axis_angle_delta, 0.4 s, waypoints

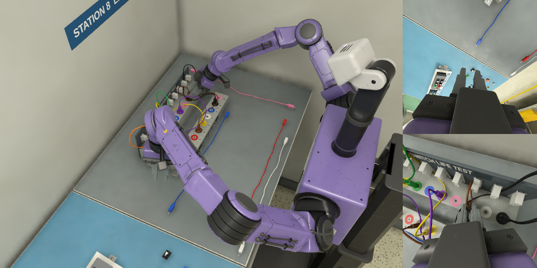R 656 -261 87, 52 28 -81, 50 -87 1, 11. L 517 238 233, 1 18 -98, -93 -35 -7, 21. Base. Camera 149 740 1149, 27 -59 -76, -91 -42 0

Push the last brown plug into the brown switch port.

right position: 0.0 0.0 -1.3; rotation: -0.11 0.99 -0.04 1.2; gripper: 0.0
left position: 0.2 0.0 -0.2; rotation: 0.06 1.00 0.03 0.2
base: 0.0 0.0 0.0
